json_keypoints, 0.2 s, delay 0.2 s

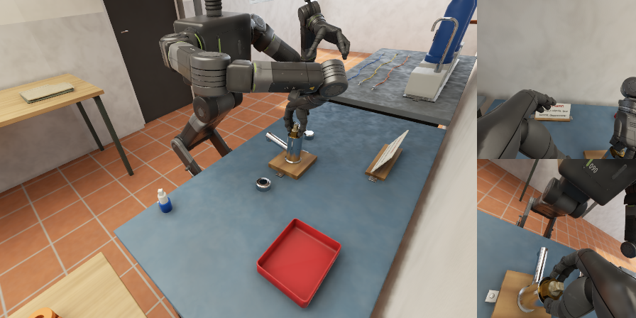R 453 -128 142, 0 1 -100, -91 41 0, 30, tips 15 23 125, 23 68 126, 5 68 125, -10 43 56, -22 42 51. L 422 126 322, 21 -71 -67, -98 -18 -11, 96, tips 15 12 123, 21 -106 124, 4 -106 125, -13 -107 122, -28 -104 102. Base. Camera 762 -755 546, -54 59 -60, 77 64 -7
{"right": {"points": [452.5, -128.4, 261.9, 475.8, -138.0, 141.8, 429.7, -117.4, 141.9], "thumb": [14.6, 22.8, 124.5], "index": [23.5, 68.3, 125.6], "middle": [5.3, 68.3, 125.3], "ring": [-10.1, 42.7, 55.7], "little": [-22.1, 42.3, 50.8]}, "left": {"points": [396.8, 211.9, 402.0, 365.1, 115.7, 315.2, 478.4, 137.0, 327.9], "thumb": [15.0, 12.0, 123.1], "index": [21.1, -105.7, 124.2], "middle": [4.0, -106.2, 125.3], "ring": [-12.6, -106.9, 121.5], "little": [-28.2, -104.4, 102.2]}, "base": [0.0, 0.0, 0.000]}

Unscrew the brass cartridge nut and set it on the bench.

{"right": {"points": [453.4, -128.7, 261.8, 477.8, -150.9, 141.7, 429.3, -105.4, 141.9], "thumb": [15.6, 15.6, 124.4], "index": [23.4, 78.1, 125.7], "middle": [6.3, 78.1, 125.4], "ring": [-10.1, 40.6, 61.7], "little": [-21.1, 40.3, 55.8]}, "left": {"points": [397.0, 212.0, 401.8, 365.3, 115.8, 315.1, 478.7, 137.1, 327.7]}, "base": [-0.1, -0.1, 0.000]}
